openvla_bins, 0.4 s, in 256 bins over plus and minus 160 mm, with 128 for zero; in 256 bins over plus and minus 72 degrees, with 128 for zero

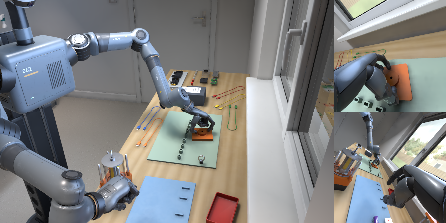R -116 252 818, 33 55 76, 54 -78 33, 18, tips 17 23 123, 26 70 125, 6 44 75, -13 40 67. L 168 99 1373, 7 95 31, -93 17 -32, 33, tips 17 -12 111, 27 -80 112, 6 -44 75, -13 -40 67. Base. Camera 797, -3 -87 -49

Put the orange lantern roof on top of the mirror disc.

128 128 128 128 128 128 47 128 128 128 128 128 128 128 128 128 128 128 128 128 134 131 128 128 128 88 128 128 128 128 128 128 128 128 128 128 128 128 128 128 128
